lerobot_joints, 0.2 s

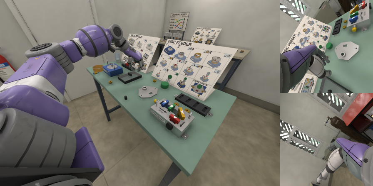R joints 51 118 31 134 -121 75 -6, 453 -298 496, 96 28 5, 28 -95 -11, 96, tips 15 -12 123, 21 106 124, 4 106 125, -13 107 122. L joints 144 81 -101 73 111 -69 -59, 524 525 127, 15 20 -97, -72 69 3, 24, tips 15 -27 124, 24 -67 126, 6 -66 125, -10 -40 66. Torso joints 332. Base. Head 49 37. Camera 168 66 376, 52 60 -61, 76 -65 0
{"right_j1.pos": 50.8, "right_j2.pos": 117.5, "right_j3.pos": 30.7, "right_j4.pos": 133.9, "right_j5.pos": -120.5, "right_j6.pos": 74.6, "right_j7.pos": -5.5, "right_grip.pos": 100, "right_thumb_x.pos": 14.9, "right_thumb_y.pos": -12.0, "right_thumb_z.pos": 123.1, "right_index_x.pos": 21.1, "right_index_y.pos": 105.6, "right_index_z.pos": 124.2, "right_middle_x.pos": 3.9, "right_middle_y.pos": 106.3, "right_middle_z.pos": 125.3, "right_ring_x.pos": -12.5, "right_ring_y.pos": 106.7, "right_ring_z.pos": 121.6, "left_j1.pos": 144.1, "left_j2.pos": 81.5, "left_j3.pos": -100.6, "left_j4.pos": 73.2, "left_j5.pos": 110.9, "left_j6.pos": -69.3, "left_j7.pos": -59.0, "left_grip.pos": 25, "left_thumb_x.pos": 15.1, "left_thumb_y.pos": -27.2, "left_thumb_z.pos": 124.3, "left_index_x.pos": 24.2, "left_index_y.pos": -66.6, "left_index_z.pos": 125.9, "left_middle_x.pos": 5.8, "left_middle_y.pos": -66.0, "left_middle_z.pos": 125.2, "left_ring_x.pos": -9.8, "left_ring_y.pos": -40.0, "left_ring_z.pos": 65.9, "t1.pos": 332.2, "forward.pos": 0.0, "left.pos": 0.0, "turn_left.pos": 0.0, "pan.pos": 49.5, "tilt.pos": 37.5}

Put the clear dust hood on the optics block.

{"right_j1.pos": 50.7, "right_j2.pos": 117.6, "right_j3.pos": 30.7, "right_j4.pos": 133.9, "right_j5.pos": -120.5, "right_j6.pos": 74.6, "right_j7.pos": -5.5, "right_grip.pos": 100, "right_thumb_x.pos": 14.9, "right_thumb_y.pos": -12.0, "right_thumb_z.pos": 123.1, "right_index_x.pos": 21.1, "right_index_y.pos": 105.6, "right_index_z.pos": 124.3, "right_middle_x.pos": 3.9, "right_middle_y.pos": 106.3, "right_middle_z.pos": 125.3, "right_ring_x.pos": -12.6, "right_ring_y.pos": 106.7, "right_ring_z.pos": 121.6, "left_j1.pos": 143.2, "left_j2.pos": 80.7, "left_j3.pos": -100.5, "left_j4.pos": 70.1, "left_j5.pos": 96.3, "left_j6.pos": -61.3, "left_j7.pos": -39.1, "left_grip.pos": 25, "left_thumb_x.pos": 15.2, "left_thumb_y.pos": -27.2, "left_thumb_z.pos": 124.3, "left_index_x.pos": 24.1, "left_index_y.pos": -66.6, "left_index_z.pos": 125.9, "left_middle_x.pos": 5.8, "left_middle_y.pos": -66.1, "left_middle_z.pos": 125.1, "left_ring_x.pos": -9.8, "left_ring_y.pos": -40.0, "left_ring_z.pos": 66.0, "t1.pos": 332.2, "forward.pos": -0.1, "left.pos": 0.2, "turn_left.pos": 0.0, "pan.pos": 49.4, "tilt.pos": 37.5}
